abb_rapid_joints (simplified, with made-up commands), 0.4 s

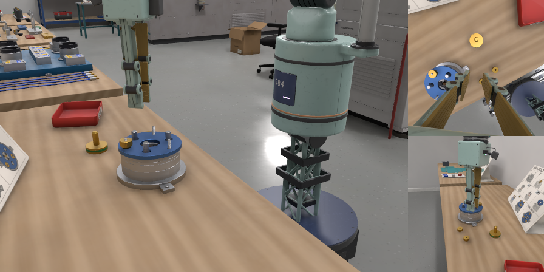R joints -22 43 93 0 44 62, 804 312 988, 0 0 -100, -64 -77 0, 36. Torso joints 163. Camera 1084 1135 1231, -44 -82 -37, -88 48 -1
MoveAbsJ [-22.0,43.3,92.8,-0.1,44.2,61.9], v10, fine, tool0;
g_MoveTo 35.7;
Set_torso [163.0];

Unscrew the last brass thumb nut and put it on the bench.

MoveAbsJ [-25.3,48.4,81.1,-0.1,50.2,98.6], v300, fine, tool0;
